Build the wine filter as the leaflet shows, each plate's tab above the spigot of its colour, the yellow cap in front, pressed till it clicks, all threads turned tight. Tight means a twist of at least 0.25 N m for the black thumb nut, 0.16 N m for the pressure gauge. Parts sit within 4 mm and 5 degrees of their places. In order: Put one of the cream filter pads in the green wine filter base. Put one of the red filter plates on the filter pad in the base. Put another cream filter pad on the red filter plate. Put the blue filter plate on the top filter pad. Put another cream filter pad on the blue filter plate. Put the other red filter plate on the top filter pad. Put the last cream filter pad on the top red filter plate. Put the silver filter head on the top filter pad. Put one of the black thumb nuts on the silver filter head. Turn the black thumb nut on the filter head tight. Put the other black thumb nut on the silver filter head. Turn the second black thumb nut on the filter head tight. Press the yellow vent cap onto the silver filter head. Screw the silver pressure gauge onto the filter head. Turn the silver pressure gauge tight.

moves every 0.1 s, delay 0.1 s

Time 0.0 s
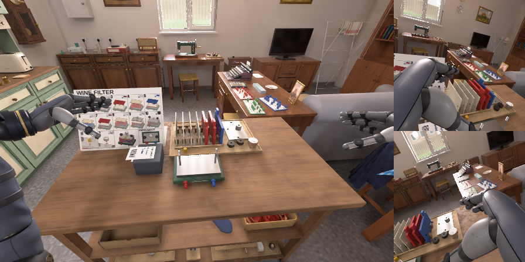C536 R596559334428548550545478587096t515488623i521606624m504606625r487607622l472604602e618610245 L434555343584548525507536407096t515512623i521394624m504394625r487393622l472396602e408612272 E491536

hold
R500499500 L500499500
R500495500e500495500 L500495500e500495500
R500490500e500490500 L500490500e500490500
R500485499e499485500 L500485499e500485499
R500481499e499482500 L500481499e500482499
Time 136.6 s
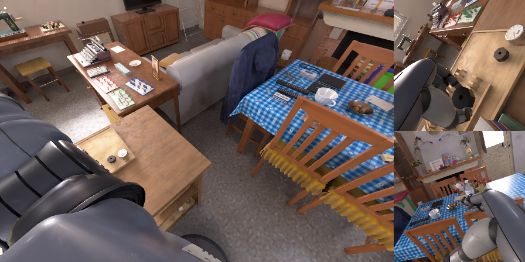C551 R644554240482548586593478531096t515488623i521606624m504606625r487607622l472604602e597605161 L376651309475596514521519404019t515478624i515432625m506455563r490458556l478458551e388538309 E535551

L482483450496499502500
L481485450495499498500
L480487450494499493500
L479490451493499489500
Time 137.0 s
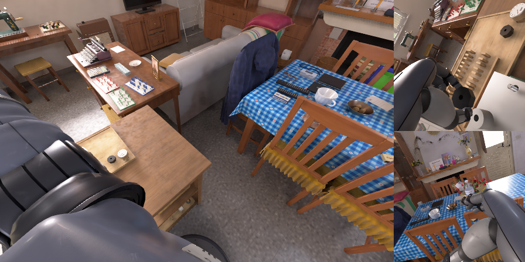C551 R644554240482548586593478531096t515488623i521606624m504606625r487607622l472604602e597605161 L368644288477597507523513403019t515478624i515432625m506455563r490458556l478458551e387542310 E535551

L478495454494499486500
L479501459495500484500
L485509471497500487500
L491513483499499493500e495525490
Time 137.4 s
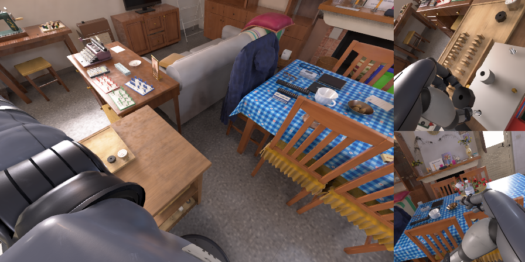C551 R644554240482548586593478531096t515488623i521606624m504606625r487607622l472604602e597605161 L361644271498600500524501403019t515478624i515432625m506455563r490458556l478458551e386556308 E535551

L497509493500499497500
L499502497
hold
hold
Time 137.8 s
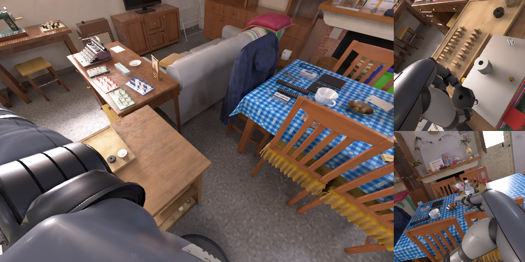C551 R644554240482548586593478531096t515488623i521606624m504606625r487607622l472604602e597605161 L360647269501600500525500403019t515478624i515432625m506455563r490458556l478458551e385559306 E535551

L500505501499500500500
L500509501498500499500
L501510501
L500509500
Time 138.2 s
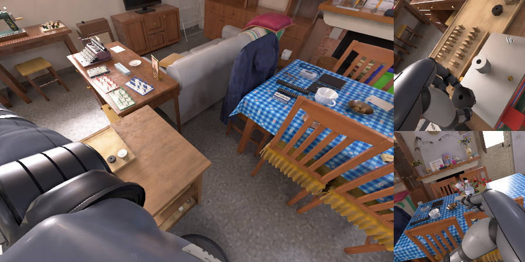C551 R644554240482548586593478531096t515488623i521606624m504606625r487607622l472604602e597605161 L361650269501600499525498403019t515478624i515432625m506455563r490458556l478458551e385560306 E535551

L500510500
L500512500500501500500
L500512500500504499500
L499511500499508499500
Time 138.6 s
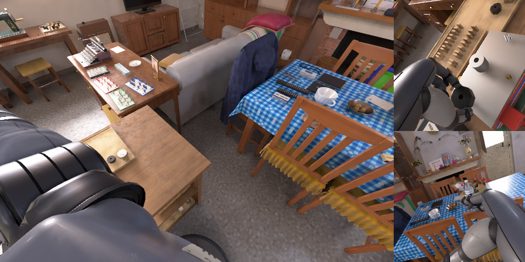C551 R644555240482548586593479531096t515488623i521606624m504606625r487607622l472604602e596605161 L360652270501600499523499403019t516478624i515432625m506455563r490458556l478458551e383562305 E535551

L498506500499513500500
L499501500500517500500t501483496i502514496r500499500
L501499499500518500500
L502498499500518500500t500489498i501509498
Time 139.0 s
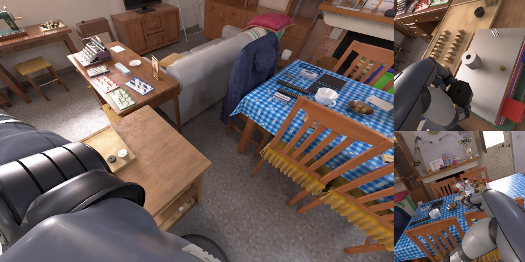C551 R644554240482548586593478531096t515488623i521606624m504606625r487607622l472604602e597605161 L361654269501600498500498400010t516471623i516438624m506455563r490457556l478458551e384564304 E535551

L500499500500517500500t500492498i501507498
L499500500500516500500
L499500500500513500500t500497499i500504499
L500500500500509500500
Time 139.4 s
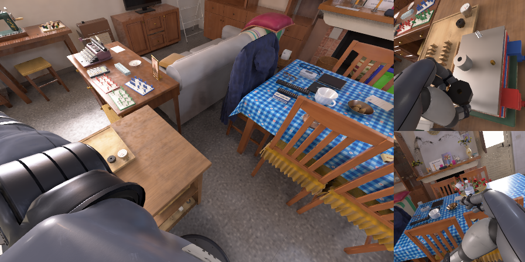C551 R644554240482548586593478531096t515488623i521606624m504606625r487607622l472604602e597605161 L361653269501600498477498403011t516472623i516437624m506455563r490457556l478458551e384564303 E535551

L501500500500505500500t500496499
Lt500494499
Ll500500501
hold
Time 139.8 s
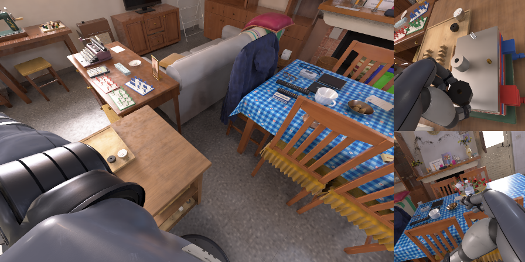C551 R644554240482548586593478531096t515488623i521606624m504606625r487607622l472604602e597605161 L361653269500600498473498404011t516472623i515437624m506455563r490457556l478458551e384564303 E535551

hold
L499498501500500498500
L498497501499500497500
L497496501498500496500
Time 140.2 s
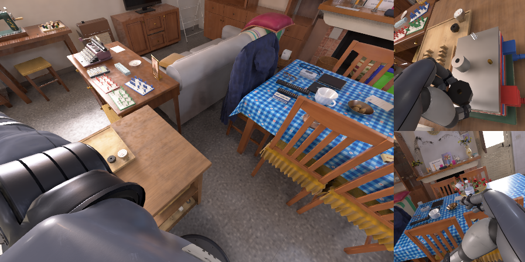C551 R644554240482548586593478531096t515488623i521606624m504606625r487607622l472604602e597605161 L360653269503600497473498404011t516472623i515437625m506455563r490457556l478458552e384564303 E535551

L497496502497500496500
L496498503497500494500
L496499504497500493500
L495500504496500492500
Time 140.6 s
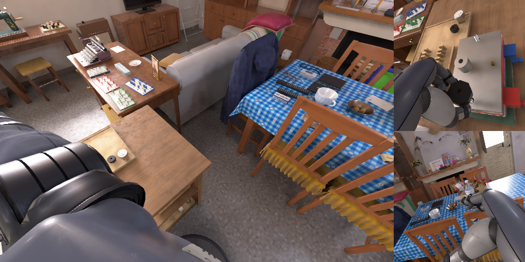C551 R644554240482548586593478531096t515488623i521606624m504606625r487607622l472604602e597605161 L359652270511599493473496404011t516472623i515437625m506455563r490457556l478458552e384564303 E535551

L495500504496500492500
L495501503496500492500
L495500504496500493500
L494500504496500493500
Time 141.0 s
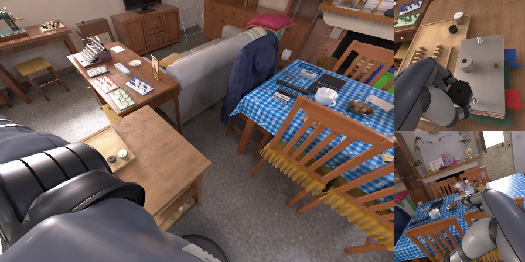C551 R644554240482548586593478531096t515488623i521606624m504606625r487607622l472604602e597605161 L357652272523597487472494404011t516472623i515437625m506455563r490457556l478458552e384566302 E535551

L494501504497500492500
L496501503497500493500e497505492
L496500503497500494500e497501493
hold
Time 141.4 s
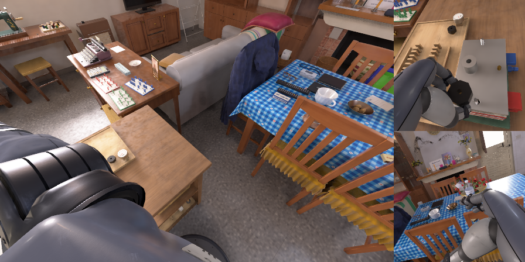C551 R644554240482548586593478531096t515488623i521606624m504606625r487607622l472604602e597605161 L356652273532593483471492405011t515472623i515437625m506455563r490457556l478458552e383568299 E535551

hold
hold
hold
L505501495
L510502489
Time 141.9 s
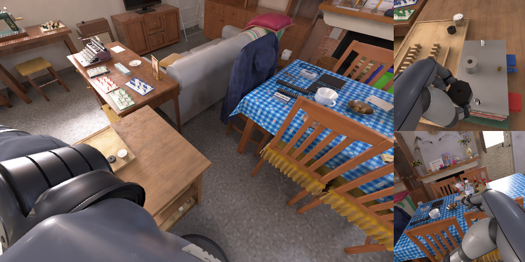C551 R644554240482548586593478531096t515488623i521606624m504606625r487607622l472604602e597605161 L356652273533593482471492405011t515472623i515437625m506455563r490457556l478458552e383568298 E535551

L511504489
L508505492
L504504496499500500500
L501501499
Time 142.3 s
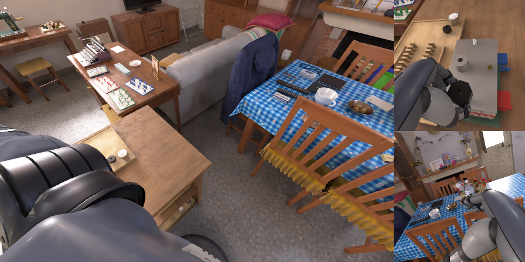C551 R644554240482548586593478531096t515488623i521606624m504606625r487607622l472604602e597605161 L360654269533593482471492405011t515472623i515437625m506455563r490457556l478458552e383569298 E535551

hold
hold
L500501500
L500503500
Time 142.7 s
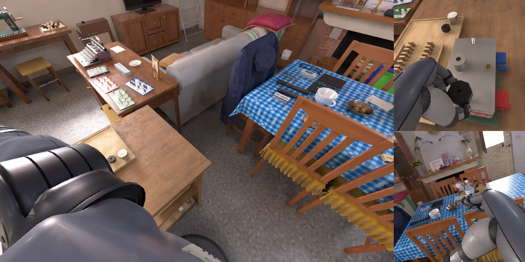C551 R644554240482548586593478531096t515488623i521606624m504606625r487607622l472604602e597605161 L360654269533593481471491405011t515472623i515437625m506455563r490457556l478458552e383569298 E535551

L500504500
L500503500
hold
hold
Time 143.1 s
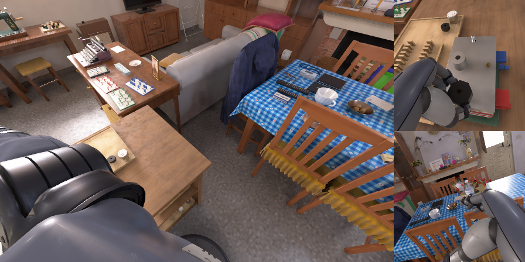C551 R644554240482548586593478531096t515488623i521606624m504606625r487607622l472604602e597605161 L360656269533593482471491405011t515472623i515437625m506455563r490457556l478458552e383570298 E535551

L500500500
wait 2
L500501500
L500502500
L500502500
hold
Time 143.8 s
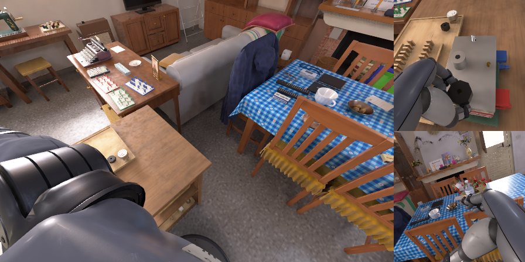C551 R644554240482548586593478531096t515488623i521606624m504606625r487607622l472604602e597605161 L360656269533593482471491405011t515472623i515437625m506455563r490457556l478458552e383570298 E535551

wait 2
Lt500497500i500502500
Lt499500500i500501500
Lt500501500i500499500
Lt500503500i500498500
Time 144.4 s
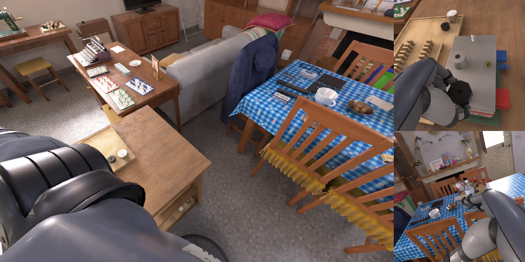C551 R644554240482548586593478531096t515488623i521606624m504606625r487607622l472604602e597605161 L360656269533593482471491405013t515474624i515436625m506455563r490457556l478458552e383570298 E535551

Lt500504500i500496500
Lt500509500i500490500m500500502r500501502l500500501
Lt500510500i500487500m500501506r500502504l501502503
Lt500508500i500486500r500501503l501503504
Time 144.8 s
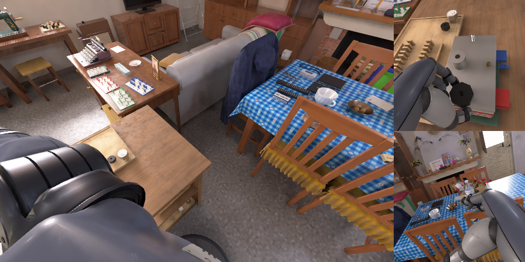C551 R644554240482548586593478531096t515488623i521606624m504606625r487607622l472604602e597605161 L360656269533593482471491405025t515482624i515427625m506455565r490458558l478459553e383570298 E535551

Li500489500m500500506r500501506l501502505
Li500492500m500500506r500501505l500500503
Lr500501505l500500503
hold
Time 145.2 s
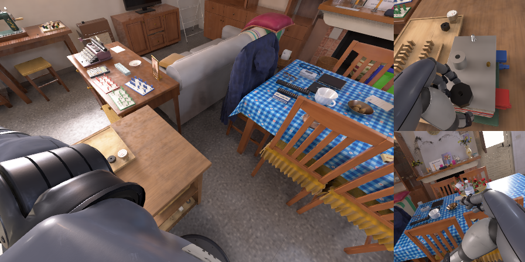C551 R644554240482548586593478531096t515488623i521606624m504606625r487607622l472604602e597605161 L360656269533593482471491405034t515486624i516418625m506456573r490460564l478461558e383570298 E535551

Li499498501l500500502
Li499499501
hold
Li499500500
L500501500500500500500i499501500
L500501500501500502500
L501500500502500504500i499501500
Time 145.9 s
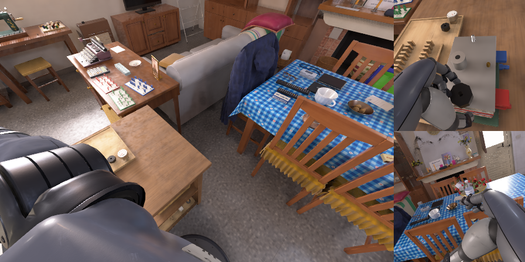C551 R644554240482548586593478531096t515488623i521606624m504606625r487607622l472604602e597605161 L360656269533593482471492405034t515486624i515418626m506456574r490460566l478461559e382570298 E535551

L501499500502500504500i499502500
L500499500502500504500i500502500
L500498500502500504500
L501498499502500504500i501501500
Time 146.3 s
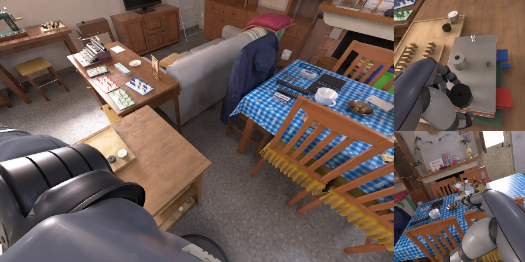C551 R644554240482548586593478531096t515488623i521606624m504606625r487607622l472604602e597605161 L360656269527595485472493404033t515486624i514420626m506456574r490460566l478461559e383568299 E535551

L501498499502500504500
L501499499502500504500
L500499500502501504500
L501498500502501503500
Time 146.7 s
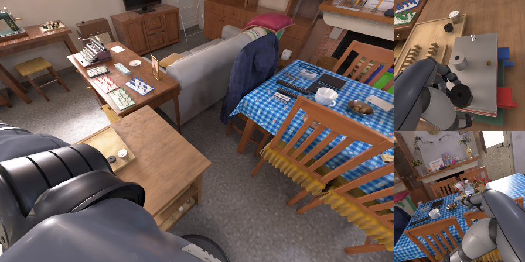C551 R644554240482548586593478531096t515488623i521606624m504606625r487607622l472604602e597605161 L360655269521597488472494404033t515486624i515420626m506456574r490460566l478461559e383567300 E535551

L501498500502500503500
L501499500502500504500
L501499500502500504500
L501499499503500504500
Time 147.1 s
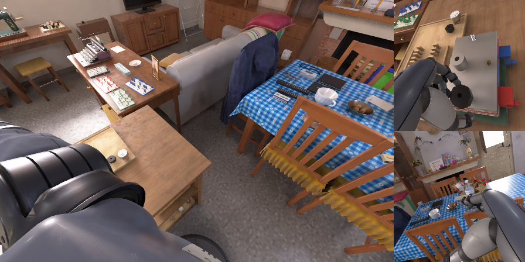C551 R644554240482548586593478531096t515488623i521606624m504606625r487607622l472604602e597605161 L360655269516598491471496404033t515486624i515420626m506456574r490460566l478461559e383566301 E535551

L501498499503500504500
L501498500502500504500
L500499500502501504500
L500499500502500504500
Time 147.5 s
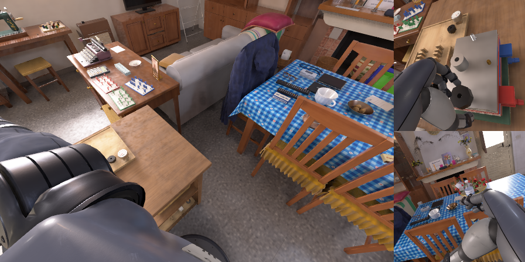C551 R644554240482548586593478531096t515488623i521606624m504606625r487607622l472604602e597605161 L360654269510599494472497404033t515486624i515420626m506456574r490460566l478461559e383565301 E535551

L501499499502500504500
L501498500502500504500
L501499500502500503500
L501499500502500503500
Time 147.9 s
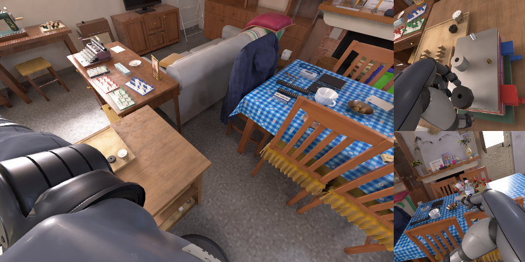C551 R644554240482548586593478531096t515488623i521606624m504606625r487607622l472604602e597605161 L360653269504600497472499404033t515486624i515420626m506456574r490460566l478461559e383564302 E535551

L501499499502501503500
L500499499502501503500
L500499500
hold
